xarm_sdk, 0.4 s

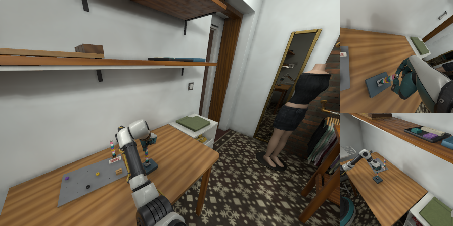R 644 -197 163, 0 1 -100, 79 -61 0, 2, tips 16 33 107, 18 57 107, 6 43 64, -10 41 57, -21 41 52. Base. Camera 106 -46 628, 80 -44 -40, -47 -88 3
arm.set_servo_cartesian([643.6, -196.8, 162.9, -179.7, -0.3, 52.4])
arm.set_gripper_position(18)
arm.move_thumb(15.9, 33.3, 106.6)
arm.move_index(18.4, 57.3, 107.4)
arm.move_middle(6.3, 43.3, 64.5)
arm.move_ring(-9.6, 41.3, 57.1)
arm.move_little(-21.3, 40.7, 52.1)
base.move(0.0, 0.0, 0.0)

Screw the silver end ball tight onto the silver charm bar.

arm.set_servo_cartesian([643.5, -196.0, 161.9, -179.8, 0.2, 44.9])
arm.set_gripper_position(0)
arm.move_thumb(19.3, 44.1, 101.4)
arm.move_index(20.1, 46.9, 101.9)
arm.move_middle(6.3, 44.3, 63.4)
arm.move_ring(-10.6, 42.4, 55.7)
arm.move_little(-21.5, 42.2, 50.6)
base.move(0.0, 0.2, 0.0)
